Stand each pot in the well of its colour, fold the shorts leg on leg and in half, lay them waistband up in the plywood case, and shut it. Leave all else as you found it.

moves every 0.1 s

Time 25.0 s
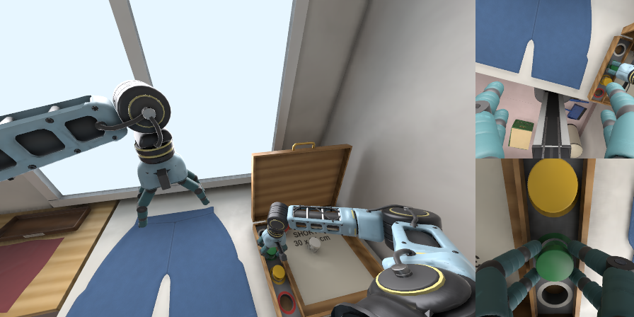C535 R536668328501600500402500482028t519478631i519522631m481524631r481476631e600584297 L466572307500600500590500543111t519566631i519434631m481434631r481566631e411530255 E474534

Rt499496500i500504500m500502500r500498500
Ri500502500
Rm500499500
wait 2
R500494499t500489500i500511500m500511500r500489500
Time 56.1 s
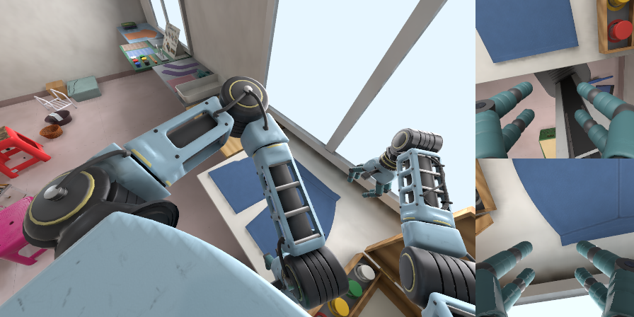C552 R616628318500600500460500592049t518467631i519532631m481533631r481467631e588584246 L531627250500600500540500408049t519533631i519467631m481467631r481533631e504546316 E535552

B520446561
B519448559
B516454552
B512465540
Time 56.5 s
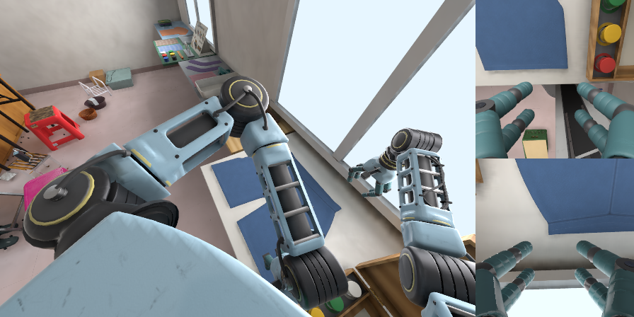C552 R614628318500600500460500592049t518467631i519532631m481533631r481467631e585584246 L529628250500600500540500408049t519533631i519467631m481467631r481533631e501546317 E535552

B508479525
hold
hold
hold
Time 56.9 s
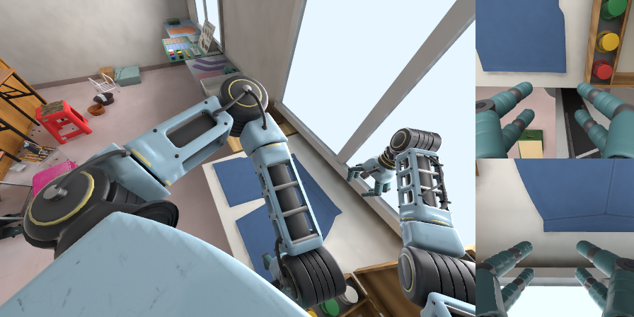C552 R614628318500600500460500592049t518467631i519532631m481533631r481467631e587584247 L529627250500600500540500408049t519533631i519467631m481467631r481533631e501546316 E535552

hold
hold
hold
hold
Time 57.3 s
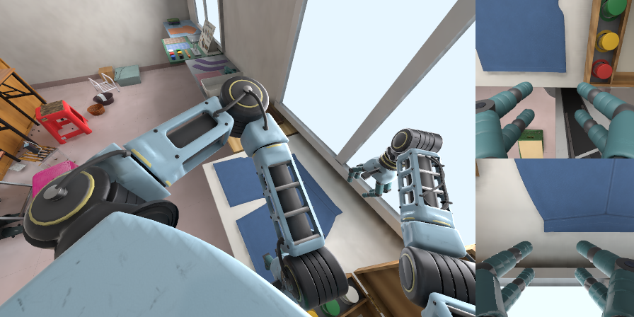C552 R615628318500600500460500592049t518467631i519532631m481533631r481467631e588584247 L530628250500600500540500408049t519533631i519467631m481467631r481533631e502546316 E535552

hold
hold
hold
hold
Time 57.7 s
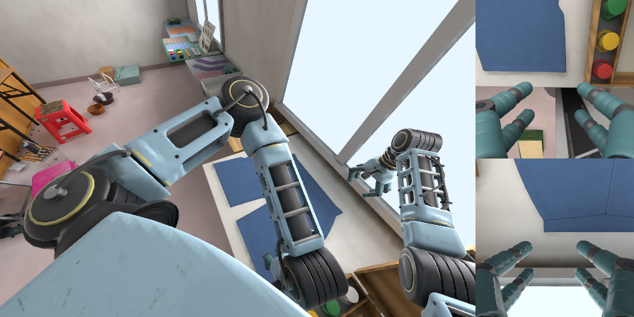C552 R615628318500600500460500592049t518467631i519532631m481533631r481467631e588584247 L530627250500600500540500408049t519533631i519467631m481467631r481533631e503546316 E535552

hold
R499500499
R499503499e500502501 L499504499e499504501
R498509499e500508501 L499510499e499510501
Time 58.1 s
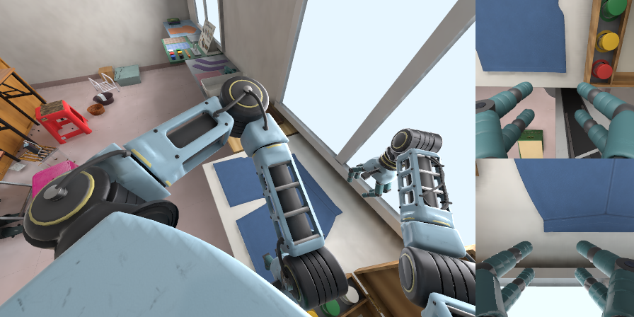C552 R615628318500600500460500592049t518467631i519532631m481533631r481467631e588584247 L530628250500600500540500408049t519533631i519467631m481467631r481533631e503546316 E535552

R498516499e500516501 L499517499e499518501
R499523499e500522502 L499524500e499524501
R499530499e499527501 L499530500e499529501
R499535499e499529501 L499535500e500532500
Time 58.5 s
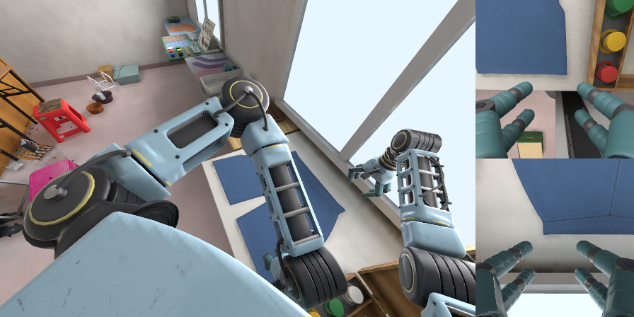C552 R615628318500600500460500592049t518467631i519532631m481533631r481467631e588584247 L530628250500600500540500408049t519533631i519467631m481467631r481533631e503547316 E535552

R499534499e499529501 L499534499e500532500
R499531499e500528501 L499532499e500531500
R499529499e500528501 L499530499e499530501
R499529499e500528501 L499530499e499530501
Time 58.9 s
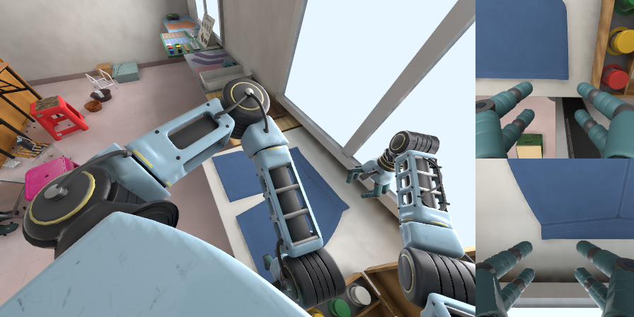C552 R615630318500600500460500592049t518467631i519532631m481533631r481467631e588583246 L530629250500600500540500408049t519533631i519467631m481467631r481533631e503546315 E535552

R499528499e500528502 L499528500e499529501
R499528499e500528502 L499528500e499530501
R498528499e500528502 L499529500e499530501
R498529500e500528501 L499530499e499530501
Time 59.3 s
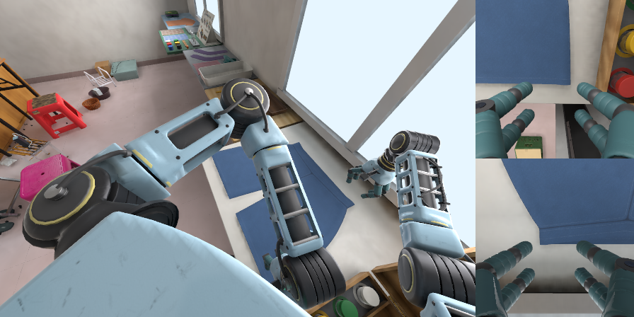C552 R615629318500600500460500592049t518467631i519532631m481533631r481467631e588583246 L530629250500600500540500408049t519533631i519467631m481467631r481533631e503546315 E535552

R498529499e500528501 L499530499e499530501
R499529499e500527501 L499529499e499529501
R499526499e500526502 L499526500e499528501
R499526499e500526502 L499527500e499528501
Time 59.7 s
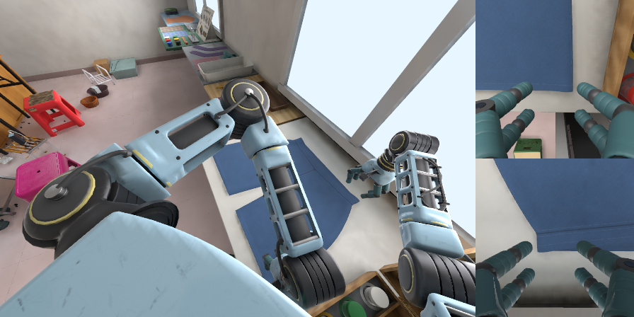C552 R615630318500600500460500592049t518467631i519532631m481533631r481467631e588584246 L530629250500600500540500408049t519533631i519467631m481467631r481533631e503546315 E535552

R499526499e500526502 L499527500e499528501
R499527499e500526502 L499527499e499528501
R499527499e500526501 L499527499e499528501
R499525499e500526502 L499525499e499527501
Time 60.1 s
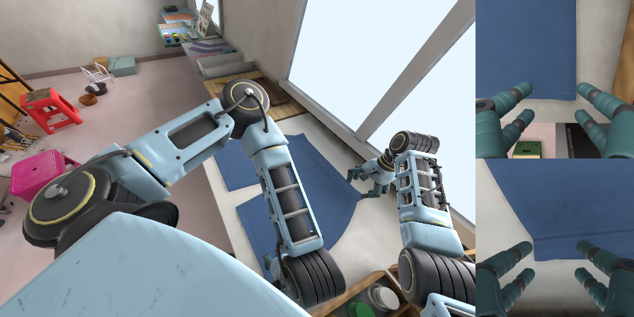C552 R615630318500600500460500592049t518467631i519532631m481533631r481467631e588584247 L530629250500600500540500408049t519533631i519467631m481467631r481533631e503546316 E535552

R499521500e501525502 L499521499e498525502
R499514500e501518502 L499515500
L499508500
R499502499
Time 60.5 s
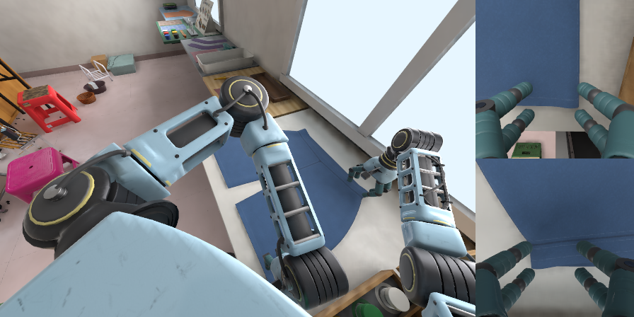C552 R615628318500600500460500592049t518467631i519532631m481533631r481467631e588584247 L530627250500600500540500408049t519533631i519467631m481467631r481533631e503546316 E535552

hold
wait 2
R499502499 L499502500
R499504499 L499504500
R498507499 L500508500
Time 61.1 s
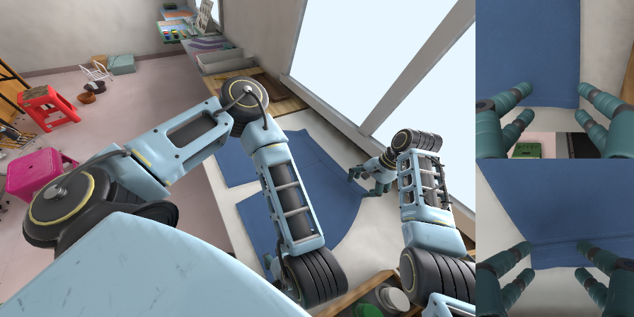C552 R615628318500600500460500592049t518467631i519532631m481533631r481467631e588584247 L530628250500600500540500408049t519533631i519467631m481467631r481533631e503547316 E535552

R498509499 L500510500
R498511498 L500512500
R499511498 L500512501
R499510498 L500511501
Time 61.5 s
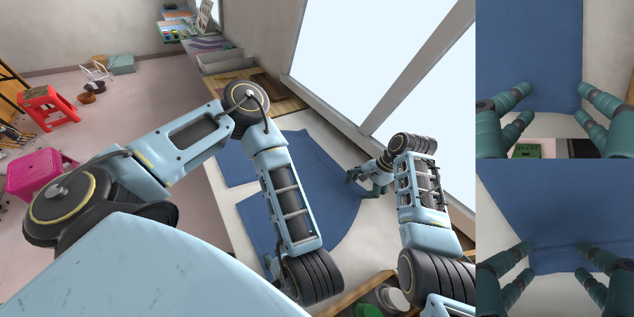C552 R615631318500600500460500592049t518467631i519532631m481533631r481467631e588585246 L530631250500600500540500408049t519533631i519467631m481467631r481533631e503548315 E535552

R499508499 L500509500
L500506500
hold
hold
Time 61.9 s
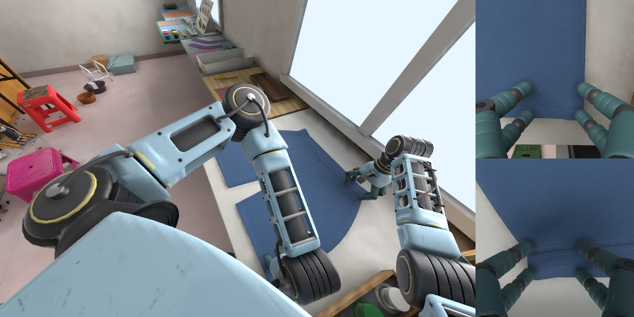C552 R615633317500600500460500592049t518467631i519532631m481533631r481467631e588586246 L531633250500600500540500408049t519533631i519467631m481467631r481533631e503549315 E535552

hold
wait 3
L498500499
hold
hold
